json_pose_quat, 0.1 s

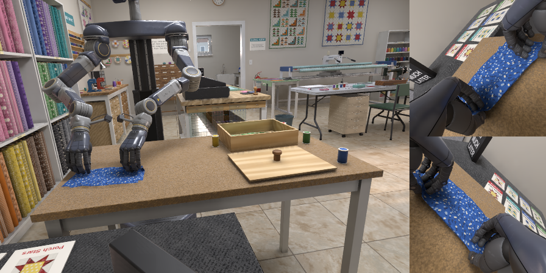R 609 -194 16, 5 0 -100, 100 7 5, 16, tips 15 32 124, 21 62 125, 4 63 125, -13 63 121, -28 64 109. L 641 -31 16, 6 -3 -100, -90 44 -7, 7, tips 16 -38 123, 21 -59 124, 4 -61 125, -13 -57 122, -28 -59 109. Base. Camera 1502 119 360, -95 14 -28, 16 99 -5
{"right": {"position": [0.609, -0.194, 0.016], "rotation": [0.017, 0.682, 0.731, 0.018], "gripper": 0.016, "thumb": [0.015, 0.032, 0.124], "index": [0.021, 0.062, 0.125], "middle": [0.004, 0.063, 0.125], "ring": [-0.013, 0.063, 0.121], "little": [-0.028, 0.064, 0.109]}, "left": {"position": [0.641, -0.031, 0.016], "rotation": [0.019, -0.531, 0.847, -0.029], "gripper": 0.007, "thumb": [0.016, -0.038, 0.123], "index": [0.021, -0.059, 0.124], "middle": [0.004, -0.061, 0.125], "ring": [-0.013, -0.057, 0.122], "little": [-0.028, -0.059, 0.109]}, "base": [0.000, 0.000, 0.000]}

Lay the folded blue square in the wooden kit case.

{"right": {"index": [0.021, 0.063, 0.125], "little": [-0.027, 0.064, 0.109]}, "left": {"position": [0.643, -0.032, 0.016], "gripper": 0.000, "thumb": [0.016, -0.043, 0.122], "index": [0.021, -0.057, 0.124], "middle": [0.004, -0.060, 0.124]}}
